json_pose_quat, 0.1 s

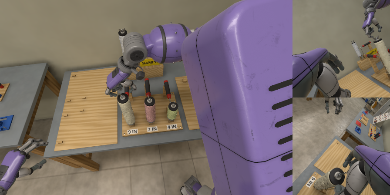R 531 -26 349, -7 -14 -99, 54 83 -16, 32, tips 15 15 111, 15 82 114, 6 43 74, -10 41 65. L 550 335 312, 27 -53 -81, -58 58 -57, 51, tips 15 -14 124, 24 -80 125, 6 -79 125, -10 -40 66. Base. Camera 182 115 861, 44 -32 -84, -66 -75 -6
{"right": {"position": [0.531, -0.026, 0.349], "rotation": [0.015, -0.282, -0.956, 0.077], "gripper": 0.032, "thumb": [0.015, 0.015, 0.111], "index": [0.015, 0.082, 0.114], "middle": [0.006, 0.043, 0.074], "ring": [-0.010, 0.041, 0.065]}, "left": {"position": [0.550, 0.335, 0.312], "rotation": [0.035, -0.337, 0.888, -0.310], "gripper": 0.051, "thumb": [0.015, -0.014, 0.124], "index": [0.024, -0.080, 0.125], "middle": [0.006, -0.079, 0.125], "ring": [-0.010, -0.040, 0.066]}, "base": [0.000, 0.000, 0.000]}

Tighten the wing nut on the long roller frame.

{"right": {"position": [0.494, -0.033, 0.361], "rotation": [0.010, -0.385, -0.921, 0.056], "gripper": 0.054, "thumb": [0.017, -0.003, 0.124], "index": [0.015, 0.097, 0.125], "ring": [-0.010, 0.041, 0.066]}, "left": {"position": [0.550, 0.334, 0.312]}}
